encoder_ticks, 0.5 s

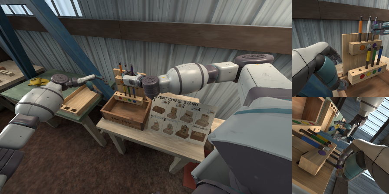R joints 91 70 -97 134 -11 -58 5, 669 -277 390, 86 -50 -10, 49 86 -9, 14, tips 22 40 154, 30 75 155, 5 73 155. L joints 73 19 -56 59 114 -60 -34, 810 -77 259, -30 -56 -77, -53 77 -36, 69, tips 21 -13 153, 30 -102 154, 6 -103 154. Torso joints 551. Base. Head -32 44. Camera 121 -44 735, 61 -38 -69, -53 -85 0
3078,2839,947,3573,1927,1386,2109,14,22,40,154,30,75,155,5,73,155,2874,2266,1410,2720,3349,1363,1658,69,21,-13,153,30,-102,154,6,-103,154,551,0,0,2048,1683,2547

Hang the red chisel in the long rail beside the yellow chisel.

3077,2839,947,3579,1926,1380,2108,20,22,38,154,30,78,155,5,78,155,2874,2266,1410,2721,3348,1363,1658,69,21,-13,153,30,-102,154,6,-103,154,551,0,0,2048,1683,2547
